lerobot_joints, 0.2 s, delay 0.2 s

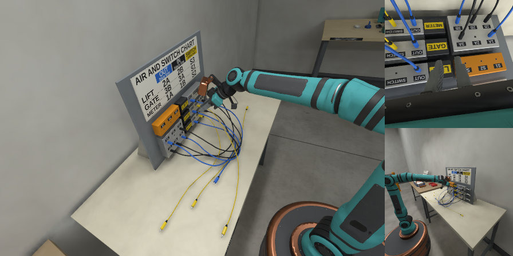R joints 34 -5 105 42 47 -62, 681 -284 235, 75 9 -66, -13 99 -1, 22. Camera 409 413 756, 34 -68 -65, -93 -34 -13
{"j1.pos": 33.9, "j2.pos": -4.8, "j3.pos": 105.0, "j4.pos": 42.3, "j5.pos": 47.2, "j6.pos": -61.9, "grip.pos": 20}

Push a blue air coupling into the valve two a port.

{"j1.pos": 31.0, "j2.pos": -6.8, "j3.pos": 112.4, "j4.pos": 51.6, "j5.pos": 60.8, "j6.pos": -85.9, "grip.pos": 20}
